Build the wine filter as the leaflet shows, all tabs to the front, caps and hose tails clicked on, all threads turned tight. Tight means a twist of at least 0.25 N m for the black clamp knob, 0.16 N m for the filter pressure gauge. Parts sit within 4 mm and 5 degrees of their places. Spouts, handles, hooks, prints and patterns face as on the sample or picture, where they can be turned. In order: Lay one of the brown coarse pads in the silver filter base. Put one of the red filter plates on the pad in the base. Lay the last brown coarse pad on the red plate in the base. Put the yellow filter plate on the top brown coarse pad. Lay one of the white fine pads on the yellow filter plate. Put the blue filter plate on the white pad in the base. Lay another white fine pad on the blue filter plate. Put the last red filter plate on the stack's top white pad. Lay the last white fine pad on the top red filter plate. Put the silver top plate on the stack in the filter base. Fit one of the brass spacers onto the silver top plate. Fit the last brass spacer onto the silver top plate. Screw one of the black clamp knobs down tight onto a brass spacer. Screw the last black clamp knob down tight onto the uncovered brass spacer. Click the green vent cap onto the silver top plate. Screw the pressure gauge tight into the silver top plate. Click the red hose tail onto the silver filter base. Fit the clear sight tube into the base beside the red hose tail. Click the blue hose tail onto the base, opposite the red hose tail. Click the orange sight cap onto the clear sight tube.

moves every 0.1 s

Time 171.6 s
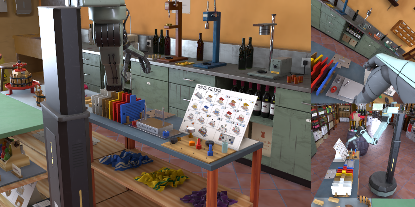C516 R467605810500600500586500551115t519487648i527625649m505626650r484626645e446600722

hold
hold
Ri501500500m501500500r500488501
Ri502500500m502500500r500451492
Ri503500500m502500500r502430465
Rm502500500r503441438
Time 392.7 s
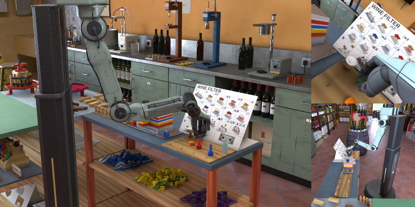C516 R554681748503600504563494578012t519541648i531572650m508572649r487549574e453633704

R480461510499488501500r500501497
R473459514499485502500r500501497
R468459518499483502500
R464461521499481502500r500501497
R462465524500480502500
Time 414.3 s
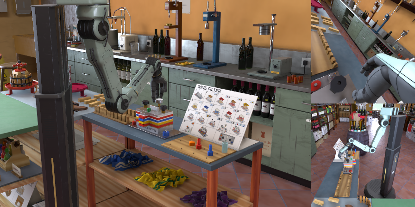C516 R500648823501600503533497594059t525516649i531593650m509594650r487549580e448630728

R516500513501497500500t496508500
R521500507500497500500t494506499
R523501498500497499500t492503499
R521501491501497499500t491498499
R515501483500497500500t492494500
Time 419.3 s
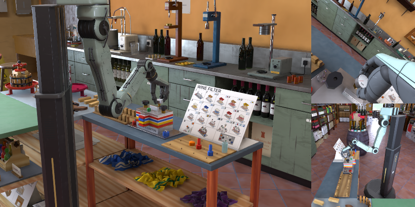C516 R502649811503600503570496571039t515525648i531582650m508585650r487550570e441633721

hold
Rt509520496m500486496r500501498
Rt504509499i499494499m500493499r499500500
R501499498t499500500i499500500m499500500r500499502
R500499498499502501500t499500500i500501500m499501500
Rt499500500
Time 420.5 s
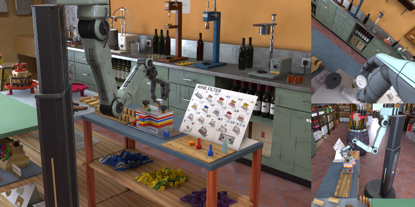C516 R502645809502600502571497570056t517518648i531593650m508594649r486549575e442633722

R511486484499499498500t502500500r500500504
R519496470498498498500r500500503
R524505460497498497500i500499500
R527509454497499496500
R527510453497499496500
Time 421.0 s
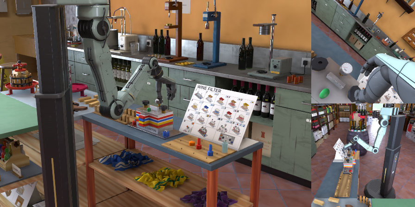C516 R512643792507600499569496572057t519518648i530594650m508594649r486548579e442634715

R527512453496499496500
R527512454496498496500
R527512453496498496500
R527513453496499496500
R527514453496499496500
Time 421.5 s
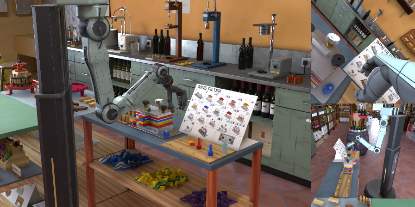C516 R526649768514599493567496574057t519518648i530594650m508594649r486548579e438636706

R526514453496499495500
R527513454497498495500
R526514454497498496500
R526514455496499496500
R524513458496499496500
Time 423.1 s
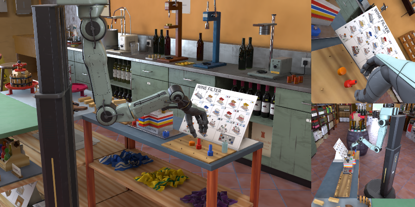C516 R551668723526595484562496579057t519518648i530594650m508594649r486548579e438636701

R500513502t501505500i500495500m500496500
R500520501
R501524500t500504500i500496500m500496500
R500525500t500503500i500496500m500496500
R499523500t500503500m500496500
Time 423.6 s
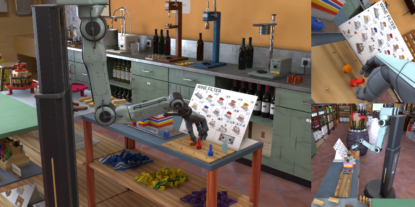C516 R551679724526595484562496579046t520524648i530587650m508589649r486548579e436636701

R499517500t500501500i501500500m500500501
R500511500t500508499i500497500m500497500r500500498
Rt500501500i500499500m500499500r500500501
R500501500t500505499i499497499m500496499r501500500
Rt500498501i500501500m500500501r500500501
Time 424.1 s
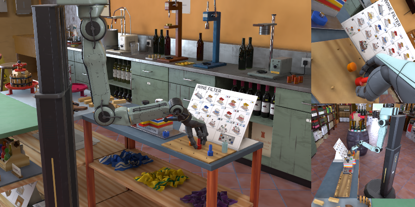C516 R551684724526595484562496579038t520528648i531585650m508586649r487548579e435636701

Rm500500501
Rt500498501i501501501m500499501
Rt500504500i500497500m500495499
Rt500505500i500496500m500494499
Rt500505500i500495500m500494500
Rt500504500i500496500m500496500
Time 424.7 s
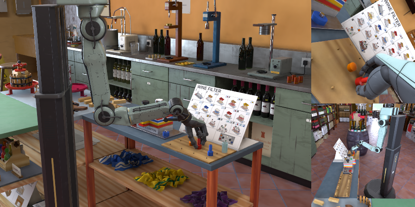C516 R551684724526595484562496579031t520531649i531582650m508580649r487548579e435636701

Rt500504500i500496500m500495500
Rt500504500i500495500m500495500
Rt500504500m500495500
Rt499499500i500495500m500501500
Rt500502499i500499500m500499499
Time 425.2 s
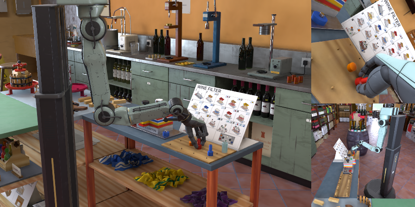C516 R551684724527595484562496579022t520534649i531575650m508575650r487548579e435636701

Rt500511497i499497499m500495498r500500499
Rt502519495i499494498m499491497r500500496
R500499500i499493498
R500494500r500500496
R498487501i499492497r500500497
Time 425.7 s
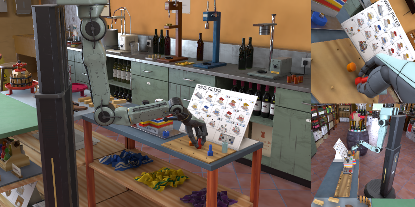C516 R551684724527595484562496579018t520537648i531576650m508573649r487549576e435636701

R490478504i498491497r500500497
R479471508500499500500r500501497
R467468514500497500500r500501497
R460469519500496501500t502518495i498489497m500493498r500501497
R457472525500495502500t502520494i498488496m500492497r500501497
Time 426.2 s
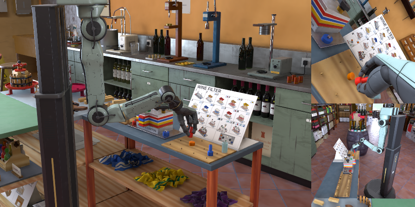C516 R538668730527595485559496581017t520538648i531576650m507572649r487550570e426636700

R457474530500495501500t502521493
R458478535500495501500i498487496m500492496r500501498
R459482539500494501500r500502499
R460487541500494501500
R461490541501494501500
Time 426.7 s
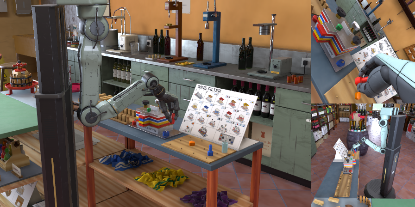C516 R515657750528595487551497586017t520538648i531576650m508572649r486552568e417636695

R462491540501495501500
R462493538501495501500
R462494536501495501500
R462494535501495501500
R461494534501495501500
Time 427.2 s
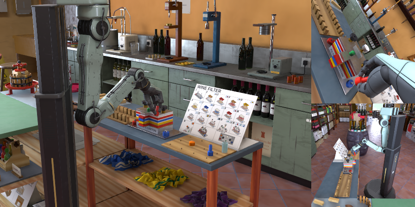C516 R495652770529595490543497590017t520538648i531576650m508572649r486552568e418635690

R461494534501495501500
R460495534501495501500
R459497534500495501500
R459498535500495500500
R460502539500495500500
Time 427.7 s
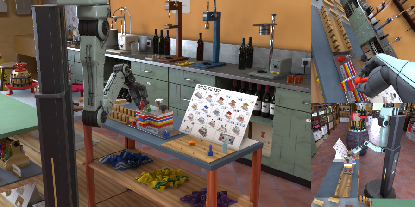C516 R475650788529595492535497594017t520538648i531576650m508572649r486552568e425636693

R461506542501495501500
R470515544501494501500
R481524545501494501500
R495528540501495500500
R506529533501496500500
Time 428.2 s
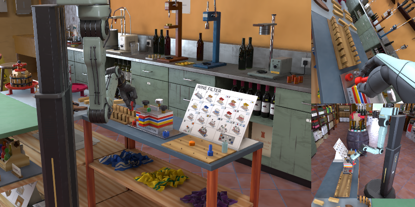C516 R460659813531595495525497597017t520538648i531576650m508572649r486552568e428636706

R511529526501497500500
R513528520501498500500
R510524511501498500500
R505518504
R503510500
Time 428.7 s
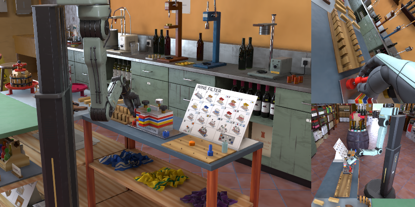C516 R464673823531595497522496598017t520538648i531576650m508572649r486552568e429636711

Rt502515495i498489496m500494497r500500499
Rt502513496m500495498
hold
Ri498490497
R500500500
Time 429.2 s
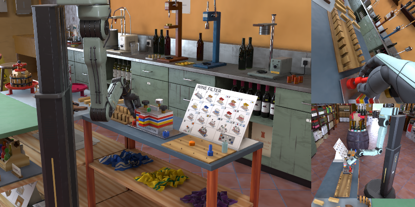C516 R465674823531595497522496598017t520537648i531575650m508572649r486552567e429636711

hold
hold
R499502499502500496500
R498503498503500493500
R497504497504500490500t502515496
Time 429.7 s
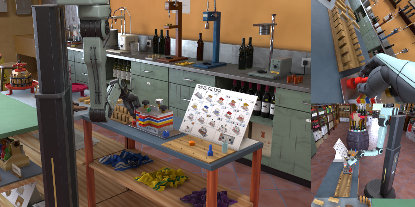C516 R465674822538593500521491597017t520537648i531575650m508572649r486552567e429636708

R497503498505500489500t502514496
R498505498504500492500t502515496
R500506499t502514496
R500505500
R500504500
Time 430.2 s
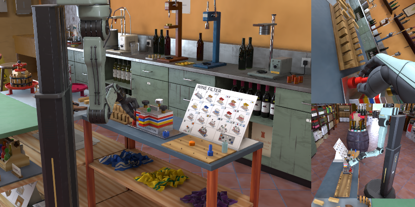C516 R464677822546588504520485597017t520537648i531575650m508572649r486552567e428636704

hold
hold
hold
Rt503521493i497486495m500492497r500499501
R500501500t504525491i497484494m500490496
R500502500t504526491i497483494
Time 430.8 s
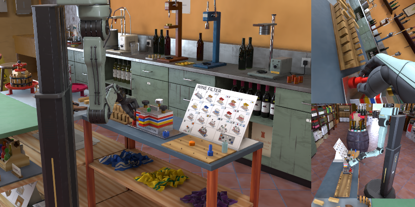C516 R464677822546589504520485597017t520538648i531575650m508572649r487551567e428636704

R500502500m500490496
R500502500t503526491
R500503500499500501500
R500505500
R501508500t504528490i497482494m499489495
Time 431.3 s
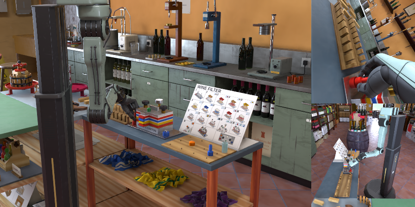C516 R464678822546589503520486597017t520538648i530575650m508572649r487551568e428636704

R501511499t505532488i497480493m499487494
R502514499t505536485i497479492m500485493
R503516499t505538484i498481493m500483492
R503518499r500501500
hold
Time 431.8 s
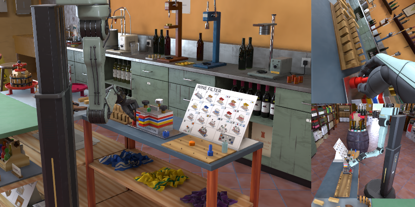C516 R464679822546588505520484597016t518538648i532573649m508571649r486551568e428636704

hold
hold
R502515499
R502511499
R501508499
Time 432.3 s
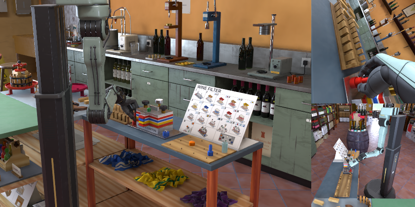C516 R464679822547588505520484597016t518537648i532573649m508572649r486552568e428636704

R501504499
R500501499
R500498499
hold
hold
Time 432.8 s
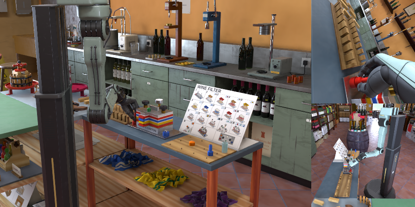C516 R464679822546589503520486597016t519538648i532574650m508572650r486552568e428636704

Rt504529489i497486495m499486493
Rt501510497i499495499m500495498
Rt500499500i500501500m500501500
hold
R499499500t500499500m500501500
Ri500500499m500501500
Rt500497500i500502500m500503500
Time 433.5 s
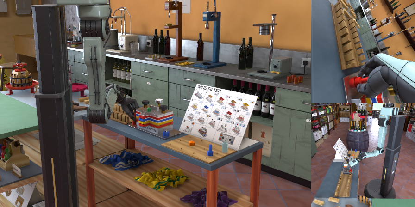C516 R464678822546589503520486597021t519536649i533576650m508574650r486552568e428636704

R500500500t500494500i499507500m500508500r500498503
Rt500491500i499510500m500511500r500497507
Rt500492500i499509500m500510500r500497508
Ri499504500r500499507
Rt501498500r500499505
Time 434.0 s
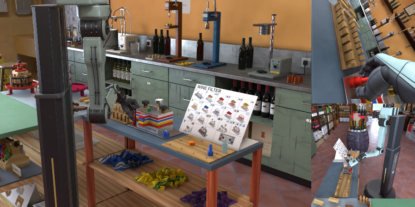C516 R464678822546589503520486597041t519527649i531587650m509586650r487549575e428636704

R500499500
R500494500r500500502
R500487500
R500480500
R500475500
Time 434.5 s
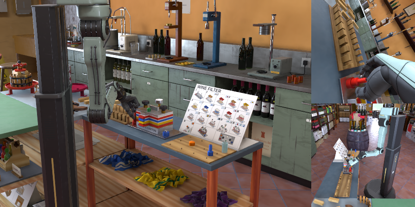C516 R464673822546589503520486597043t520525649i531587650m509587650r487549579e428636705

R500471499
R502468496
R505463489499500502500
R508458481498500504500
R513456473497500504500
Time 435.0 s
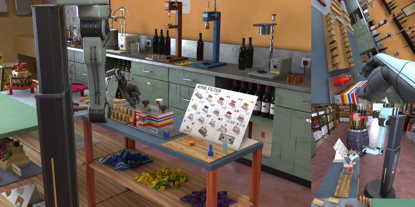C516 R466654817543590503520488597043t520525649i531587650m509587650r487549580e428636706

R519459468496500504500
R527468463496500503500
R534478460497501503500
R538490460497502503500
R540499461
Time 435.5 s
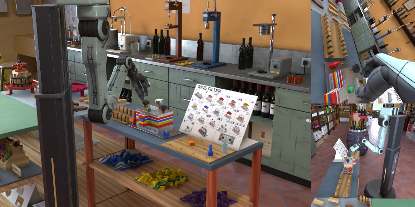C516 R478639799537593499521493598043t520525649i531587650m509587650r487549580e429636704

R540506463498502501500
R539510464498502501500
R539512465498502501500
R538513466
R538513466499501501500
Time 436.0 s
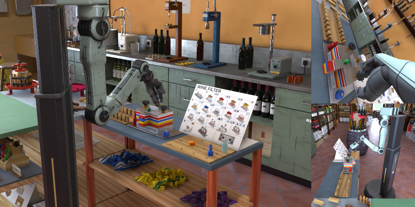C516 R502644776534594495523496597043t520525649i531587650m509587650r487549580e427636700

R538512465499502501500
R539511465499502501500
R541510464498501501500
R542508462498501501500
R542506461499501502500
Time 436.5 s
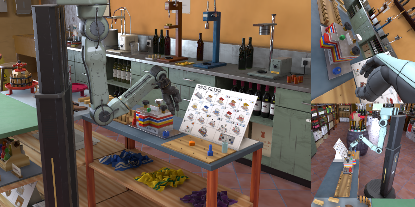C516 R523649756531595494525498597043t520525649i531587650m509587650r487549580e433636702

R543505461499501502500
R543503461499501502500
R543502462499501502500
R544502463499502501500
R544503463499502501500
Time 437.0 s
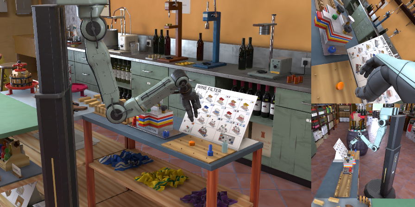C516 R547652734527596493527500596043t520525649i531587650m509587650r487549580e451634702

R545505464
R545508467501501500500
R543512471501502499500
R540514476501502498500
R535516482501502498500
